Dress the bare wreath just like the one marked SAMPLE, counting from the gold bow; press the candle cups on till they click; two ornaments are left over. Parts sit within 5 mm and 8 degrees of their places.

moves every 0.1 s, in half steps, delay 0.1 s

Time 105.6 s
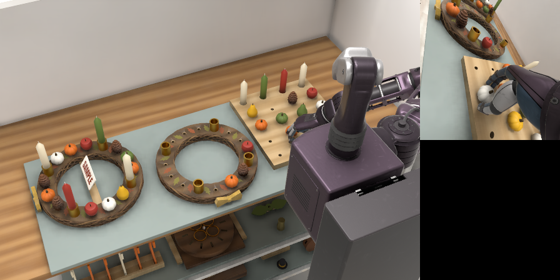C546 R561789529500600500407500537040t513513605i520565606m505565606r492534556l482533550e643716515

Rt500504500i500494500m500494500
Rt500504500
Ri499498499m500498499
Rt501515497i499494499m500495498r500500498l500500498
Rt502525493i498490497m500490496
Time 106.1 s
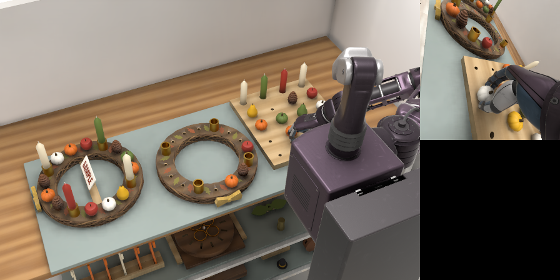C546 R561789529500600500407500537032t513516605i520561605m505561605r492534556l482533550e643715515

Rt503527491i499487497m499488496r500500497
Rt503527491i498485496m499486495l501500498
Rr500500498
Rr500500498l501500498
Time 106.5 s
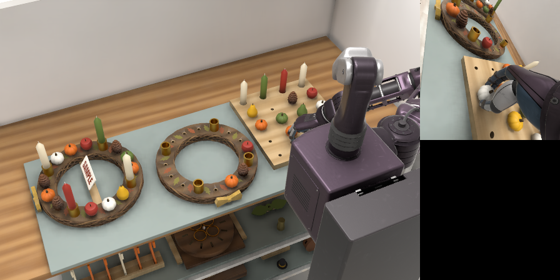C546 R561789529500600500407500537029t513519604i520560605m505560605r492534553l482533547e643715515

Rt502524492r500500498l500500498
Rt502523493i499487497m500488496r500500498
R498494498t501521494m500489496r500500498l500500498
R498484498t501520495i499488498m500490497r500500498
R498470498t501519495i499489498r500501498l500501498
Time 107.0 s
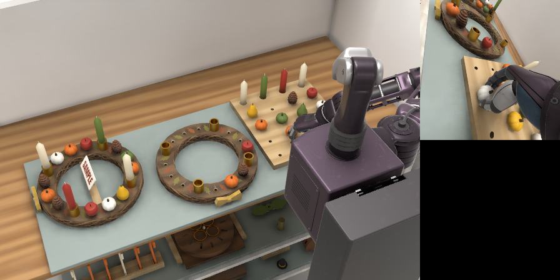C546 R561789529500600500407500537029t513518604i520560605m505560605r492533550l482533545e643715515

R498460498t501518495m500491497
R486452501t501516496i499491498m500492498
R462446504t501515497i499492498r500501499l500501499
R432454508e450476539
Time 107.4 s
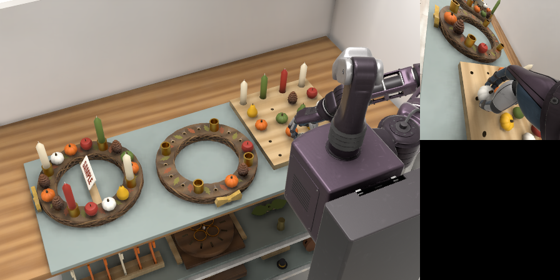C546 R561781529500600500407500537029t512518604i520560606m505560605r492534548l482534543e644712514

R406474511e415478557
R391492514
R385498517t501516496m501493498r499501499l500501500
R387500517502500502500
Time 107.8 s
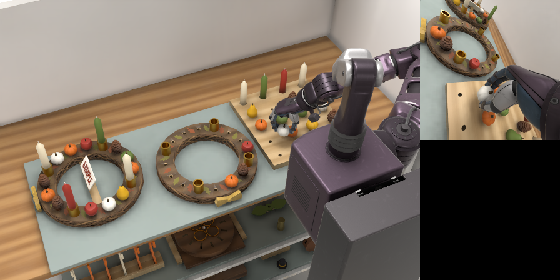C546 R544775531501600500407501537030t512517605i520559605m505559605r492535548l482535543e628708524

R391500514m500494498
R405502511t501517496m500493498
R428508508t502518496i499492498m499492497
R454512505t502518495i498491498
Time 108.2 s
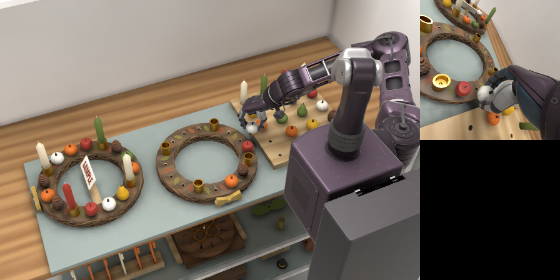C546 R522775534500600500407500537030t512517605i520560606m505560606r491536547l482535543e607709531

R478516501
R492514498t502519495
R498508498t502520495i499490498m500491497
Rt502521494i499489497
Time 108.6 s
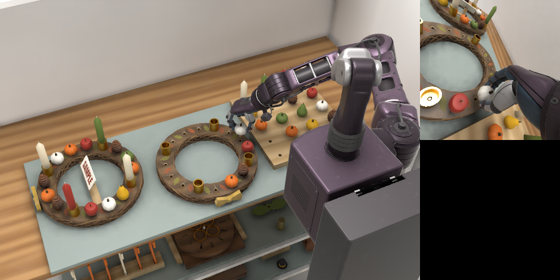C546 R516778535500600500407500537030t512518604i520560606m505560605r491536547l482535543e601711532

hold
hold
hold
hold
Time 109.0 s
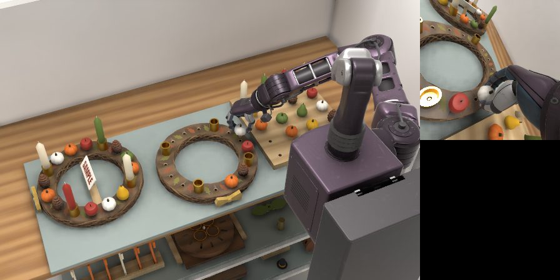C546 R516779535500600501407499537029t512518604i520560605m505560605r491536547l482535543e601712532

hold
R500506498
R502514496
R502516496t502520495
R500512498
R498508500
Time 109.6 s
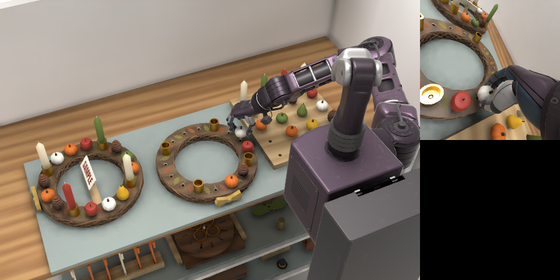C546 R516781534500600500407500537029t512518604i520560605m505560605r491536547l482535543e601713532

R496506500
R498506498
R498506498t502519495i499490498
hold
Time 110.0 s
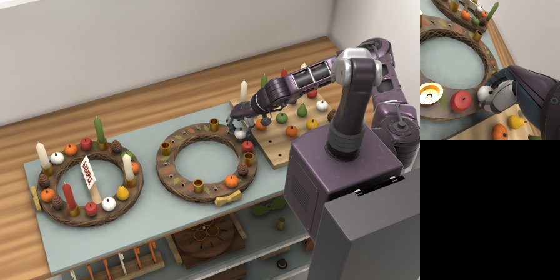C546 R516782535500600501407500537029t512518604i520560605m505560605r491536547l482535543e601715532

hold
hold
R500506496m500492497
R500516496t501518495
